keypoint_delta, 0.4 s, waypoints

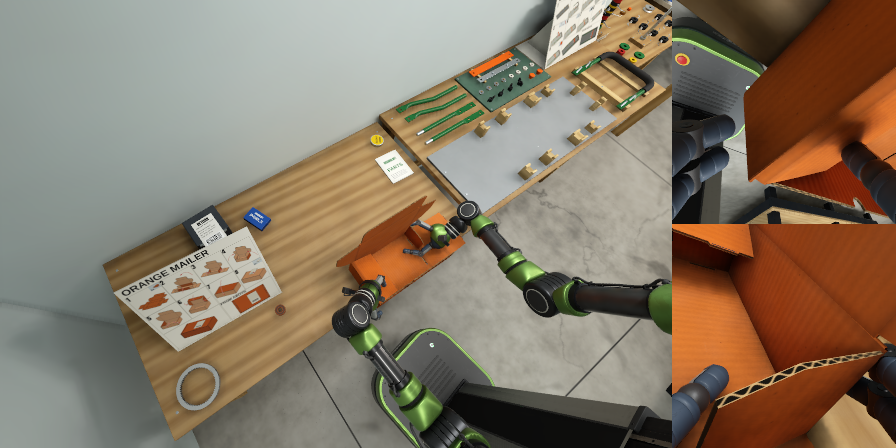R 304 1029 407, -97 22 -2, -14 -52 85, 71, tips 0 -45 146, 12 43 146, -12 43 146. L 188 990 185, 41 91 10, 27 -23 93, 70, tips 0 46 145, 12 -39 146, -12 -43 146. Base. Camera 1885, 4 91 41, 100 -5 0

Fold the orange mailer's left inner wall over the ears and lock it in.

R499516493501515497499489518t500481497i500493500m500500500 L514502522452522500376513557t500495500i500496500m500501499 B500500500
